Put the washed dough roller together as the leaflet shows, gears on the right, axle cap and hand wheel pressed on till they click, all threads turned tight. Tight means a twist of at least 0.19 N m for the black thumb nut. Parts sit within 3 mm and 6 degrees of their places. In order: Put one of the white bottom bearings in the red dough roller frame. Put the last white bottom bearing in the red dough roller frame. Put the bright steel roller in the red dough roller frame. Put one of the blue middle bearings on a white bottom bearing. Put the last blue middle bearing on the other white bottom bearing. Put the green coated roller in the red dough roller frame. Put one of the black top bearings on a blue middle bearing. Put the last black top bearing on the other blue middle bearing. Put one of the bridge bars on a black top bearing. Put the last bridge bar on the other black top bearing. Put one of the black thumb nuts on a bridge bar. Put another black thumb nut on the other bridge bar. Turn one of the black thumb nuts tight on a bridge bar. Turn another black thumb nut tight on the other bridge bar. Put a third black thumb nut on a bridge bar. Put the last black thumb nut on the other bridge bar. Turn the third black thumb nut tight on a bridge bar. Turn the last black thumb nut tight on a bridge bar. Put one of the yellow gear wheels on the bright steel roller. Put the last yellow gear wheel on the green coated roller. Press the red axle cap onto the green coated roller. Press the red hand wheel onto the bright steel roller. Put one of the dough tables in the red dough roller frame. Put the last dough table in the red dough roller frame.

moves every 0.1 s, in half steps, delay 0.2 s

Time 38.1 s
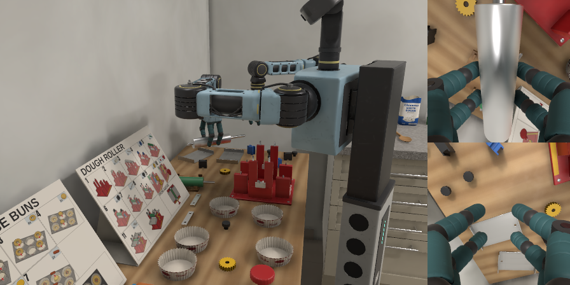C519 R539606635501600498440499420028t519478631i519522631m481522631r481478631e614551650 L496607578499600501550502413030t519522629i519477630m481476631r481522630e478553503

R492612615504524501500 L666490440498414496500
R494608598504520501500 L664498442498416496500
R496586572504516501500 L652504446500422497500
R498562550 L634514452500432497500
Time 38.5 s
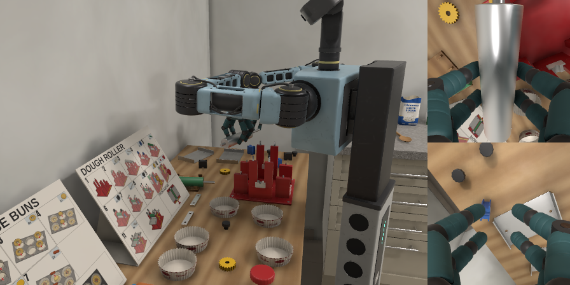C519 R537622654501600499430500429028t519478631i519522631m481522631r481478631e612557650 L521605569499600501583501444030t519522629i519477630m481476631r481522630e479551506

R500536527503506503500 L593524463500452497500
R499518513 L556530478500472497500
L525524488
hold
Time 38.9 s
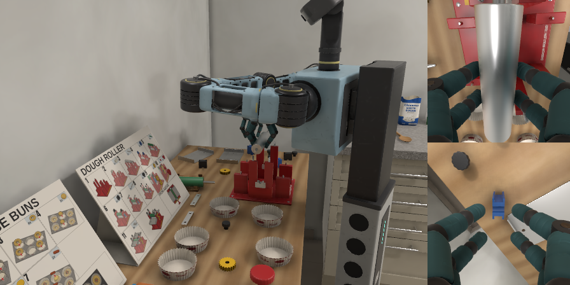C519 R537630661500600499426500432028t519478631i519522631m481522631r481478631e611559650 L538608564499600501596501471030t519522629i519477630m481476631r481522630e481552513

hold
hold
hold
hold
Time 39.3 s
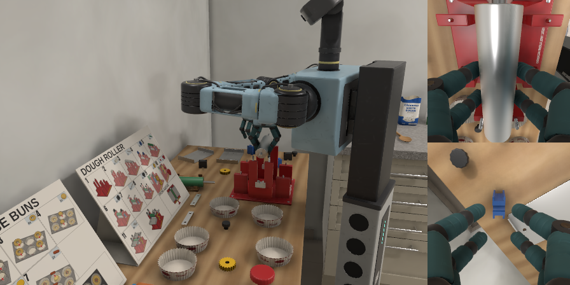C519 R536630661500600500426500432028t519478631i519522631m481522631r481478631e611559650 L539610563500600500596500473030t519522629i519477630m481476631r481522630e481553513

Lt500475489
R501498496
R501496496
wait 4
R500514497500502500500 L501508499500498500500
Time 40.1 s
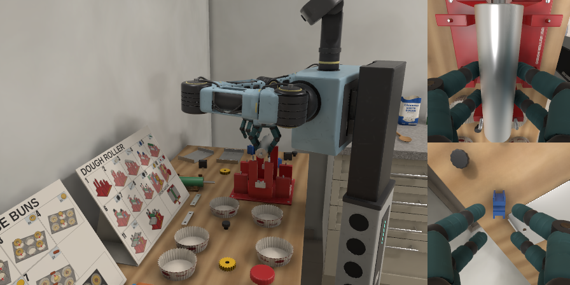C519 R537630661500600500426500432028t519478631i519522631m481522631r481478631e611559650 L539610563500600500596500473030t519522629i519477630m481476631r481522630e481553513

R498530496 L501520499
R500550497501504499500 L501542499501498499500
R500560497 L500560497504498498500
R500560497e481516497 L500574497507498498500e494536489
R500550497 L501578496508500497500e497532489
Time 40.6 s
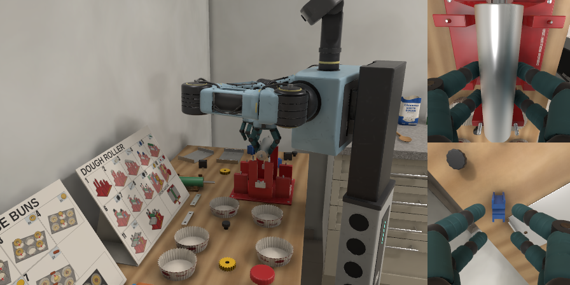C519 R536635661500600500425500434028t519478631i519522631m481522631r481478631e610562650 L539614564500600500597500474030t519522629i519477630m481476631r481522630e481556513

R501532496 L501568496508500497500
L503552494507500498500
R501506496 L501538496
L501528496
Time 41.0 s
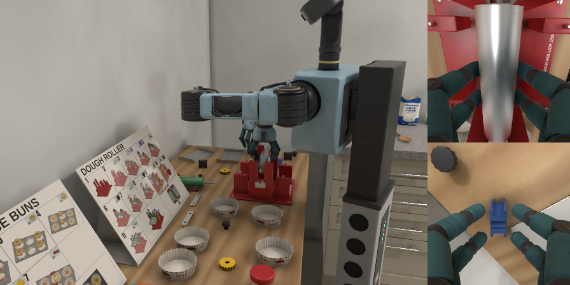C519 R536643661501600500425501434028t519478631i519522631m481522631r481478631e608563649 L539626564501600504597500475030t519522629i519477630m481476631r481522630e481561512

R501500499 L500518494
L500508492
L500502492
hold
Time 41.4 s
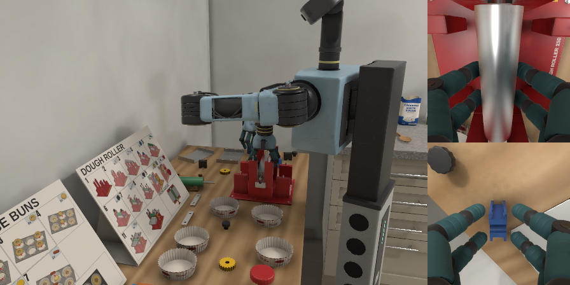C519 R536643661500600500425501434028t519478631i519522631m481522631r481478631e608563649 L539631563502600505597500475030t519522629i519477630m481476631r481522630e481563511

L501502496496500502500
L501506499492500503500
L500512500492500503500
L501516501493500502500
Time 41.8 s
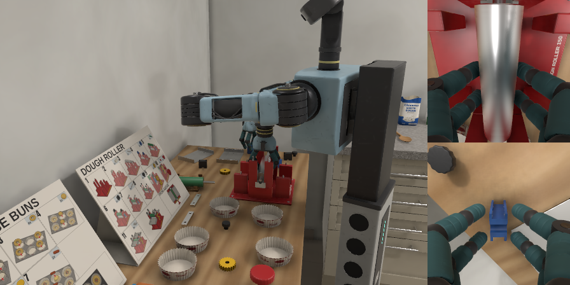C519 R536643661500600500425501434028t519478631i519522631m481522631r481478631e608563649 L539632563501600505597500475030t519522629i519477630m481476630r481522630e481563512

L500516500
L501512499
L501506499
L501502499
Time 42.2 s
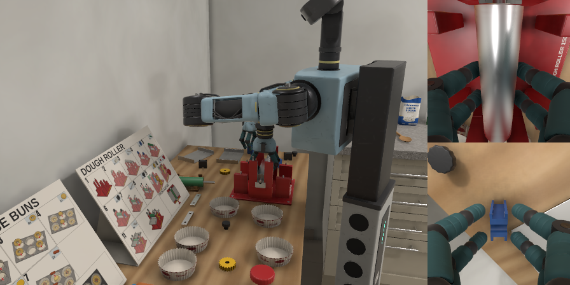C519 R536643661501600500425501434028t519478631i519522631m481522631r481478631e608563649 L539635563500600500597500475030t519522629i519477630m481476631r481522630e482565514

hold
hold
hold
Rt500505500i500495500m500495500r500505500 L501500499t500481493i500534483m500534483r500468484
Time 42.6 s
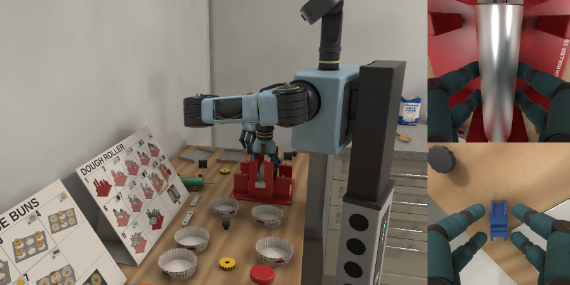C519 R536643661500600500425501434028t519478631i519522631m481522631r481478631e608563649 L539636563500600500597500475030t519522629i519477630m481476630r481522630e482565514

R500500497 Lt500493498i500513496m500513496r500488496
Rt500505500i500495500m500495500r500505500 Lt500501500i500499500m500499500r500501500
Rt500505500i500495500m500495500r500505500 Lt500503500i500497500m500497500r500503500
Rt500505500i500495500m500495500r500505500 L501486496t500504500i500496500m500496500r500504500
Rt500501500i500499500m500499500r500502500 L500468497
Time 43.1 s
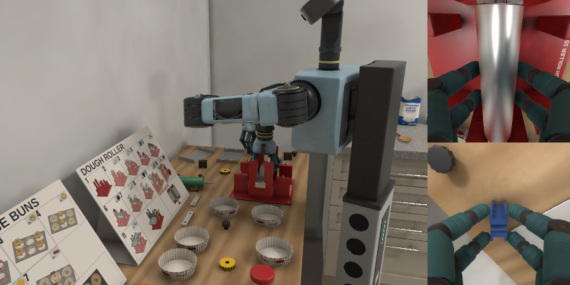C519 R536644661500600500425501434017t519484631i519517631m481517631r481483631e608563649 L539636563500600500597500475035t519525630i519474631m481474631r481525630e483565514

Rt500504498i500494497m500494497r500506497 L500438497t500501500
R500498497i500493497m500493497r500507497 L500412497t500501500i500498500m500498500r500502500
R500488497 L500388497t500502501r500503501
R501472496e499498501 L497378494e495438493
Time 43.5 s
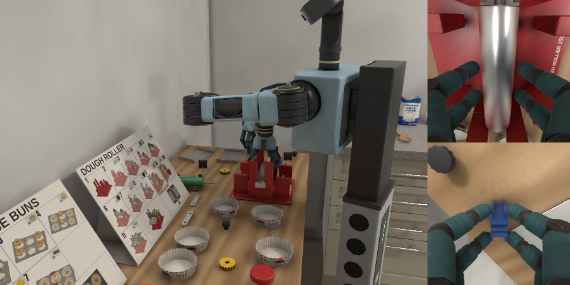C519 R536644661501600500425501434015t519485631i519516631m481516631r481484631e608564649 L539628563500600501597500475040t519528630i519471631m481471631r481528630e482562514

R503446494e511482502 L481382480499490501500t500502501i500499500
R502422489500498500500e513472504 L459396462499478501500
R503394470500494500500 L426420438497462500500
R505374447500488500500 L399444415499450499500
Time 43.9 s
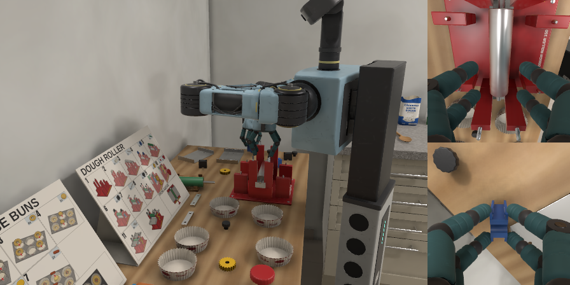C519 R536637661500600500425500434015t519485631i519516631m481516631r481485631e609561650 L537610562500600501598500479044t519530631i519470631m481470631r481530631e480552510

R507360428500484500500 L379460401499442499500
R509354416499480499500 L372468394497438500500
R511358405499478499500 L372470391497436500500
R514366393499474499500e501458499 L373470392496436502500
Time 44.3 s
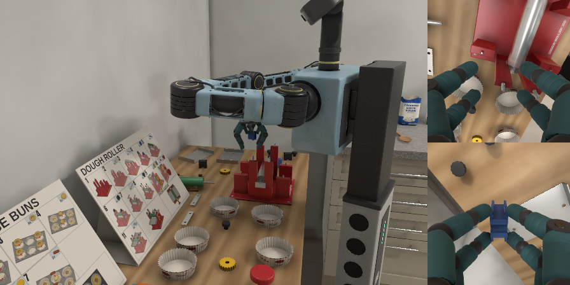C519 R537617652500600501430500429015t519485631i519516631m481516631r481485631e614555650 L520602548501600501600499506044t519530631i519470631m481470631r481530631e475550485

R514384378499472499500e489460498 L382472401496440502500
R516404361499468499500e479460497 L393474410496446502500
R519432346500466497500 L418482430499458501500
R520458336500466497500 L441486449499470501500
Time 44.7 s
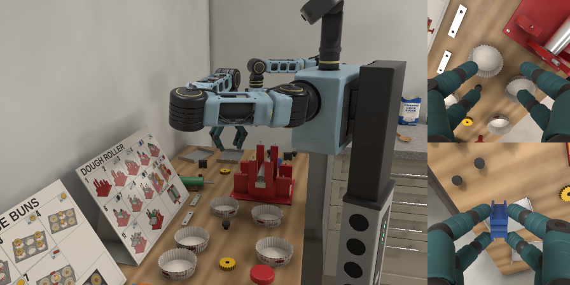C519 R539598634499600501441500419015t519485631i519516631m481516631r481485631e614549650 L501598533501600501592499538044t519530631i519470631m481470631r481530631e480551460

R521478332499466499500 L466492469499482501500
R522490328497466497500
R522496328496464499500
R522504333497466497500e398476475
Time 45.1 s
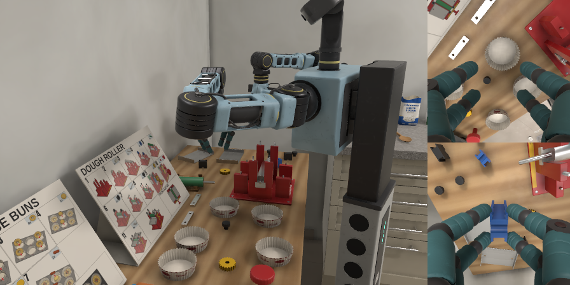C519 R541593608500600502457501410015t519485631i519516631m481516631r481485631e605545649 L493596527501600500587499550044t519530631i519470631m481470631r481530631e484551451

R520530369496472499500
R514558410497480500500
R509566451
R507560477
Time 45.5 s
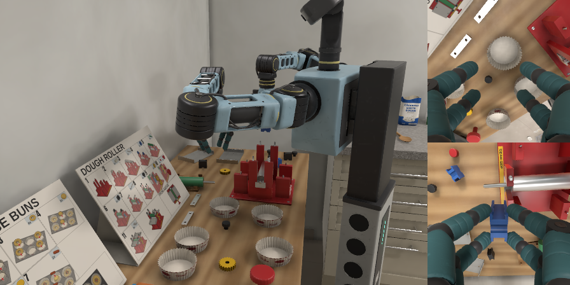C519 R544596586500600501471501404015t519485631i519516631m481516631r481485631e592543645 L493596526500600500586500550044t519530631i519470631m481470631r481530631e484551451

R505538491497498500500
hold
hold
hold
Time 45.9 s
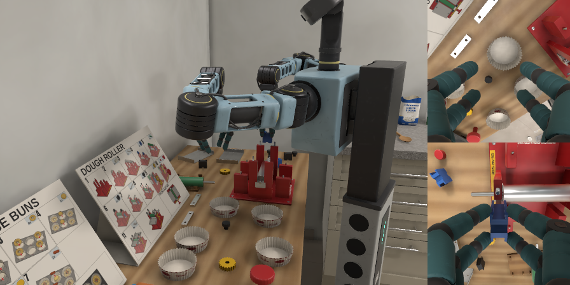C519 R544604584500600500474500404015t519485631i519516631m481516631r481485631e589547645 L493596527500600500586500550044t519530631i519470631m481470631r481530631e484551451

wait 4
R503500503 L503500503
hold
hold
L503498500
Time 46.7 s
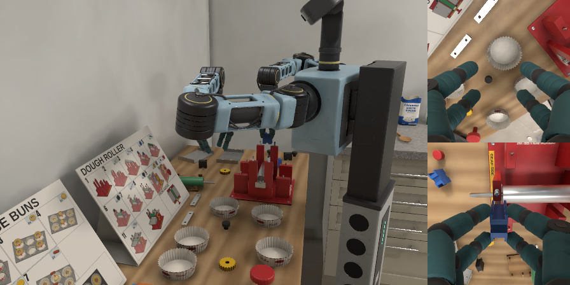C519 R544604584500600500474500404015t519485631i519516631m481516631r481485631e589547645 L493596527500600500586500550044t519530631i519470631m481470631r481530631e484551452

R503500500
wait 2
R503506500
R504514501501498501500
R506524503
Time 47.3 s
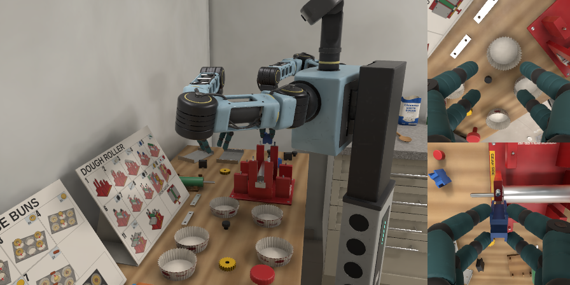C519 R544604584500600500474500404015t519485631i519516631m481516631r481485631e590547645 L493596527500600500586500550044t519530631i519470631m481470631r481530631e484551452

R504534504
R503550503
R503568503
R503580500
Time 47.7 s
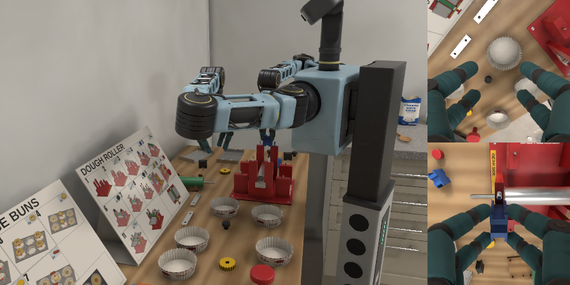C519 R545608584500600501475501403015t519485631i519516631m481516631r481485631e590550646 L493596527500600500586500550044t519530631i519470631m481470631r481530631e484551452

R504584501e493534499
R503570500
R503552497
R503532497
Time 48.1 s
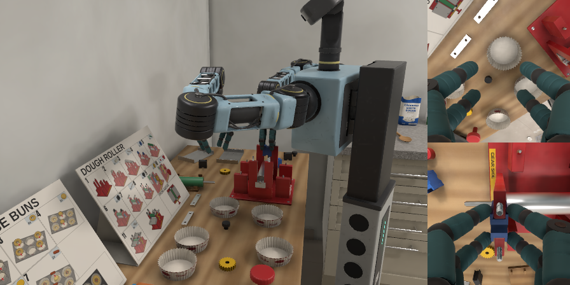C519 R545620584500600501475501403015t519485631i519516631m481516631r481485631e589555646 L493596527500600500586500550044t519530631i519470631m481470631r481530631e484551452

hold
hold
hold
hold
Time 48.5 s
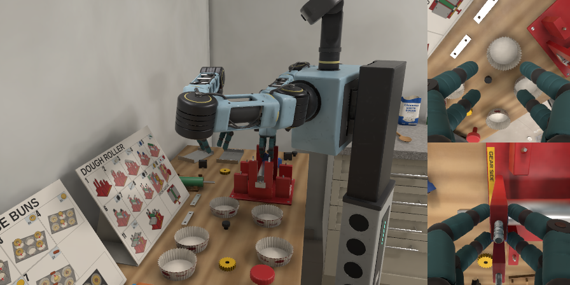C519 R545626584500600501475501403015t519485631i519516631m481516631r481485631e588557645 L493596527500600500586500550044t519530631i519470631m481470631r481530631e484551452

hold
R503500500t500502499i500495498m500495498r500504498
Rt500501500i500498500m500498500r500501500
Rt500499500i500501500m500501500r500499500
R503498500t500497500i500504500m500504500r500497500
R503488500t500495500i500505500m500505500r500495500
R503470500
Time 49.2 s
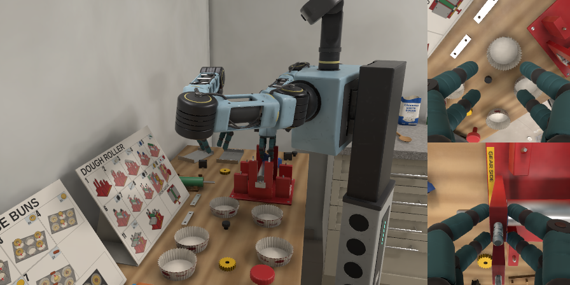C519 R545626584500600501475501403017t519484631i519517631m481517631r481483631e588557645 L493596527500600500586500550044t519530631i519470631m481470631r481530631e484551452

R503440500t500497500
R503412500r500498500
R506390508500496500500t500499500m500501500
R512382522500490500500
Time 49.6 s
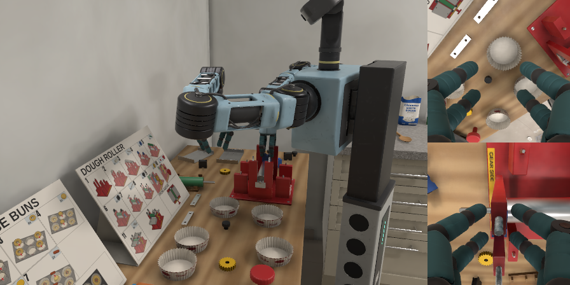C519 R545620584500600501475501403026t519479631i519521631m481521631r481479631e589554646 L493596527500600500586500550044t519530631i519470631m481470631r481530631e484551452

R530402560500476500500
R547434594500462497500
R561484620500452497500e653512523
R565528627500450497500e658528511
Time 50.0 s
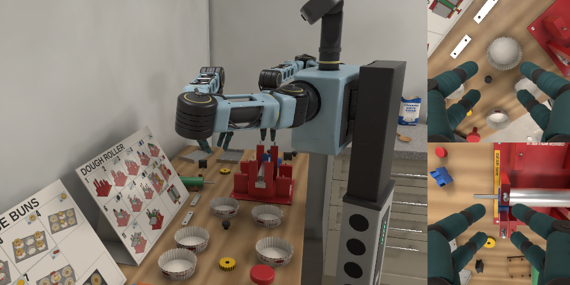C519 R547604589499600501481500402027t519478631i519522631m481522631r481478631e599548648 L493596527500600500586500550044t519530631i519470631m481470631r481530631e484551452

R557576612501454499500e639538502
R546610589501460499500
R535626565501468499500
R528622550501474499500
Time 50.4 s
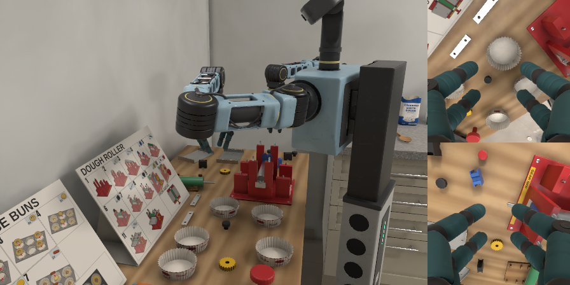C519 R556608608500600499507499400027t519478631i519522631m481522631r481478631e621553649 L493596527500600500586500550044t519530631i519470631m481470631r481530631e484551451

R521598536503480500500
R517572523
R510542512501492501500
hold
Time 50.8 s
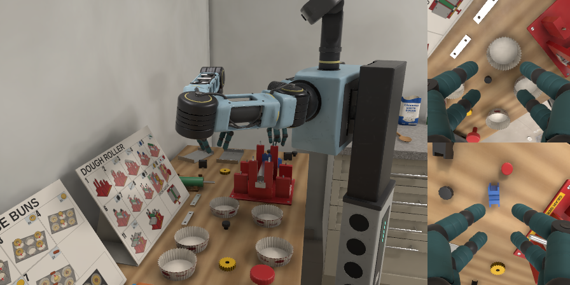C519 R559626615500600499521499402027t519478631i519522631m481522631r481478631e627558648 L493596527500600500586500550044t519530631i519470631m481470631r481530631e484551452

R503506503
hold
hold
hold
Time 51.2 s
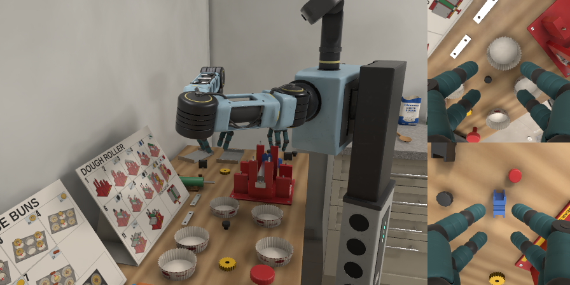C519 R560630617500600500523500403027t519478631i519522631m481522631r481478631e628559648 L493596527500600500586500550044t519530631i519470631m481470631r481530631e484551452

R503516497501502499500
R503532497
R503552497501504499500
R503560497501504501500
R503560497
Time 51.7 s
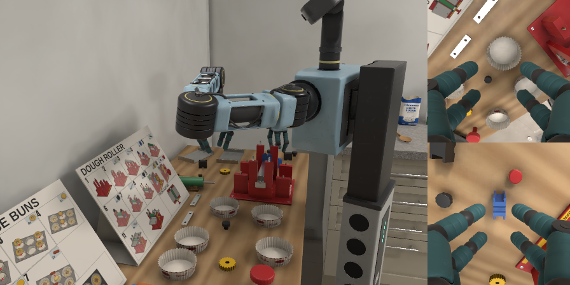C519 R560633617501600500522500403027t519478631i519522631m481522631r481478631e627560648 L493596527500600500586500550044t519530631i519470631m481470631r481530631e484551452

R501552499
R501534499
hold
R501506499
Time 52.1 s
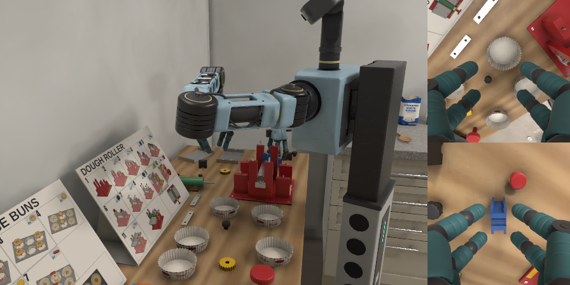C519 R560642616500600501521500402027t519478631i519522631m481522631r481478631e625563648 L493596527500600500586500550044t519530631i519470631m481470631r481530631e484551452

R501502499500500500500
hold
hold
Rt500505500i500495500m500495500r500505500 L496506507500510500500t500502500i500498500m500498500r500502500
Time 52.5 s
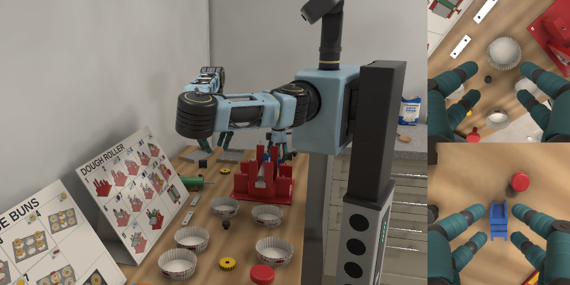C519 R560643616500600501521500402027t519478631i519522631m481522631r481478631e625563648 L493596527500600500586500550044t519530631i519470631m481470631r481530631e484551452

R501500499 L489514517497524500500
Rt500505500i500495500m500495500r500505500 L476530535497552500500
Rt500505500i500495500m500495500r500505500 L464544551496576499500
Rt500505500i500495500m500495500r500505500 L452558570494602497500e468510576
Rt500501500i500499500m500499500r500501500 L446568580494618497500
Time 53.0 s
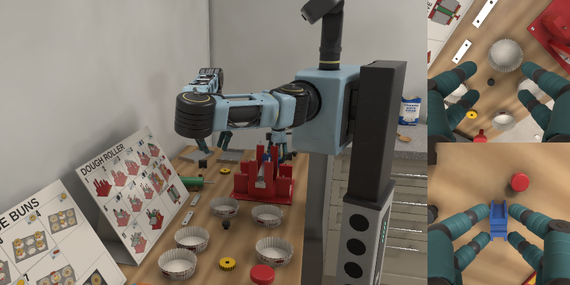C519 R560643616500600501521501402018t519483631i519517631m481517631r481483631e625564648 L491599530500600499593500536047t519532631i519469631m481469631r481532631e482552457

Rt500503499i500494498m500494498r500506498 L440572586494628497500
Rt500504498i500492497m500493497r500507497 L437574589494632495500
R501492499 L439576591494632495500
R501482499 L439576591494634492500
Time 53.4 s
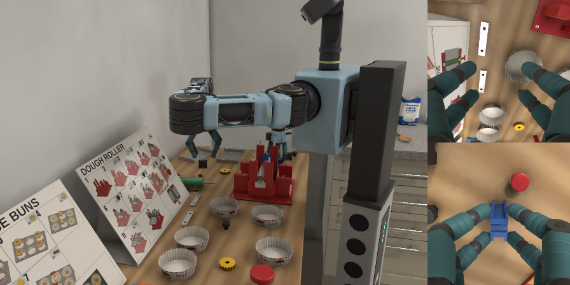C519 R560643616500600501521500402016t519485631i519516632m481516631r481484631e625564648 L482609542501600494597498475047t519532631i519468631m481469631r481532631e477555471

R501464499 L439576591494634492500e496524608
R501450499e508478500 L437576589495632490500e502524613
R501448499 L442572585495624490500
R501456499 L447564576495614490500
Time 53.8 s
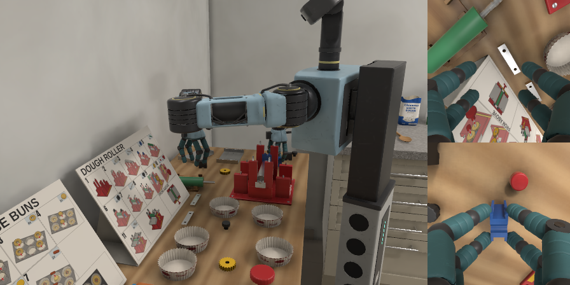C519 R560640616500600501521501402015t519485631i519516631m481516631r481485631e626562648 L472621557501599489557491418048t519532631i519468631m481468631r481532631e475559489

R501472499 L459550560497590492500
L471536541498564496500
L484520523501538499500
hold
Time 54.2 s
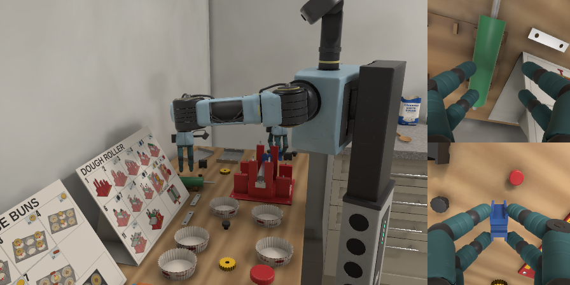C519 R560634617500600500521500402015t519485631i519516631m481516631r481485631e627560648 L464631568500599486501486401048t519532631i519468631m481468631r481532631e478563503

L497502503501508501500
hold
hold
hold
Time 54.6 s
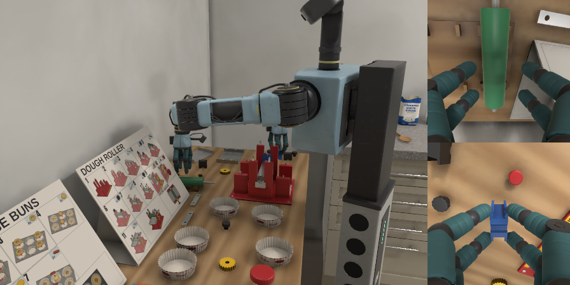C519 R560634617500600500521500402015t519485631i519516631m481516631r481485631e627560648 L463633571499599486490486402048t519532631i519468631m481468631r481532631e479564504

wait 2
R501498496 L501498496
R500498494
hold
L501500496
hold
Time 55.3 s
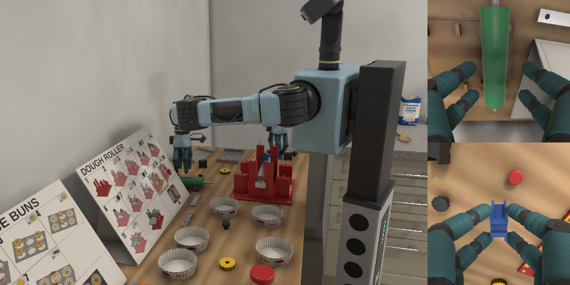C519 R560634616500600500521500402015t519485631i519516631m481516631r481485631e627560648 L462633571498599486489486402048t519532631i519468631m481468631r481532631e479564504

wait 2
L503508497
L503518497
L504532496500502500500
L504542496
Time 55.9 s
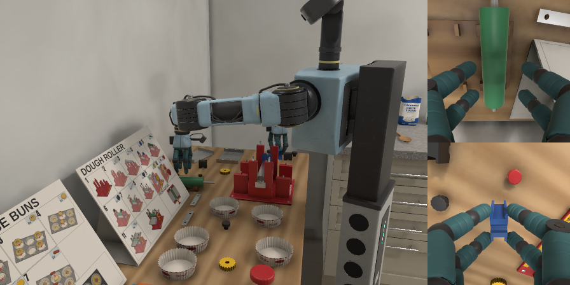C519 R560634616500600500521500402015t519485631i519516631m481516631r481485631e627560648 L463633570498599486489486402048t519532631i519468631m481468631r481532631e479564504

L503550497
L503552497
L501546499
L503538497
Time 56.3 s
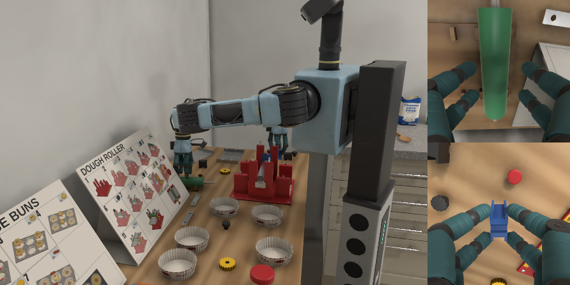C519 R560634616500600500521500402015t519485631i519516631m481516631r481485631e627560648 L463640570499599486488486402048t519532631i519468631m481468631r481532631e479568505

L500524497
hold
hold
L503500497
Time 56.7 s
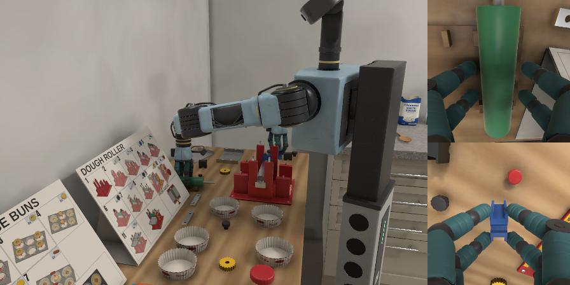C519 R560634616500600500521500402015t519485631i519516631m481516631r481485631e627560648 L463646570498599486489486402048t519532631i519468631m481468631r481532631e480570506

hold
hold
R497486492500502500500
R495468482500504500500
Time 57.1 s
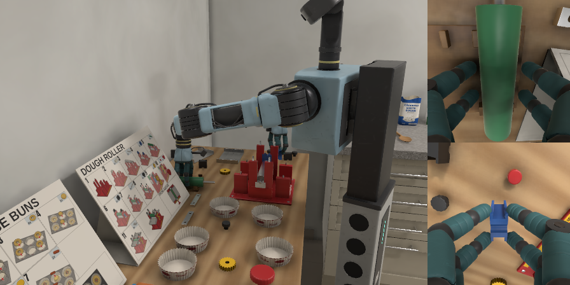C519 R560634616500600500521500402015t519485631i519516631m481516631r481485631e627560648 L463646570498599486488486402048t519532631i519468631m481468631r481532631e480570506

R487434464500508500500
R482402446500512500500
R474374428500514500500
R471358414500516500500e411450505
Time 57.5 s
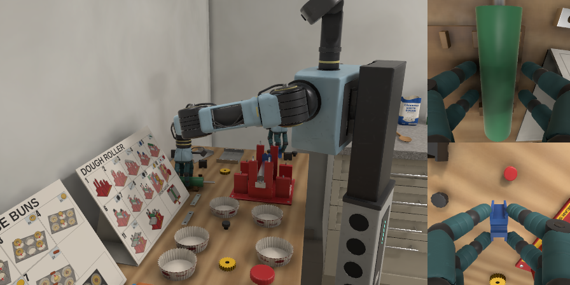C519 R559628613500600500518500402015t519485631i519516631m481516631r481485631e624558649 L463646570498599486489486402048t519532631i519468631m481468631r481532631e480570506

R466358398500520500500e388438501
R459368381500522500500e362430488 Le500494506
R453392362499526499500e337430470
R449416345499528499500e322434449
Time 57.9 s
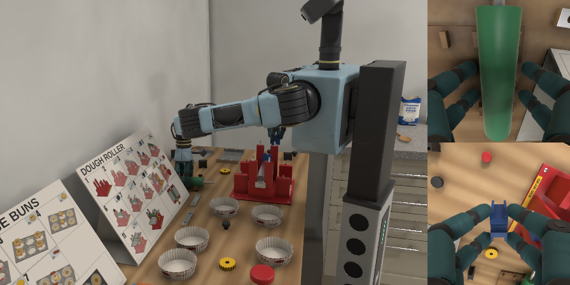C519 R554607600499600501509501400015t519485631i519516631m481516631r481485631e609550650 L463646570498599486489486402048t519532631i519468631m481468631r481532631e480570506

R444446333499528499500e315442423
R443470326499528499500e321452402
R441490321497530500500e335464384
R442504323497530500500e354474372
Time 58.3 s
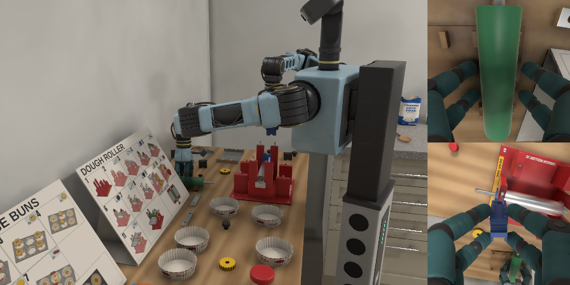C519 R545594577500600502494502400015t519485631i519516631m481516631r481485631e580540640 L463646570498599486488486402048t519532631i519468631m481468631r481532631e480569506

R448530341497528503500
R457554366497522503500
R472564409497516503500
R485560448
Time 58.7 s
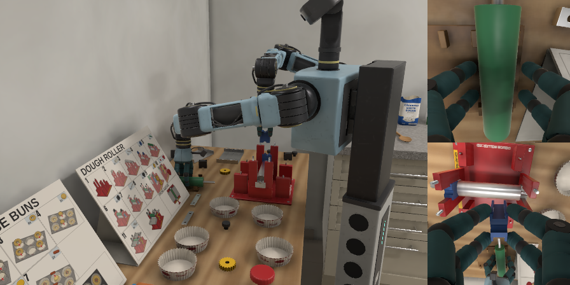C519 R536595551501600502479502402015t519485631i519516631m481516631r481485631e559537620 L463646570498599486488486402048t519532631i519468631m481468631r481532631e480569506

R495540479
hold
hold
hold
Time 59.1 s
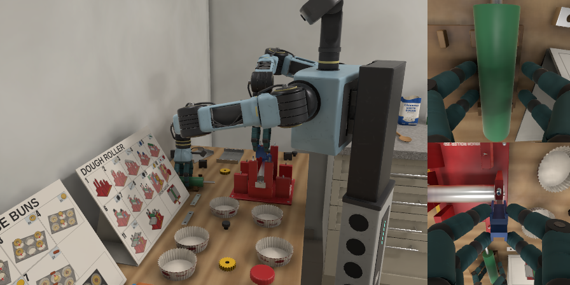C519 R533604542501600501474501403015t519485631i519516631m481516631r481485631e554540614 L463646570498599486488486402048t519532631i519468631m481468631r481532631e480569506

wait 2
R503500500
hold
R504500501
hold
R504500501
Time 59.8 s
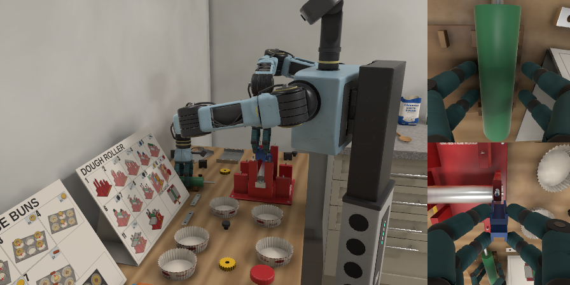C519 R533604542500600501474501403015t519485631i519516631m481516631r481485631e554540614 L463646570498599486488486402048t519532631i519468631m481468631r481532631e480569506

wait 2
R504506501
R504514501499498499500
R504524501
R501534499
R501552499
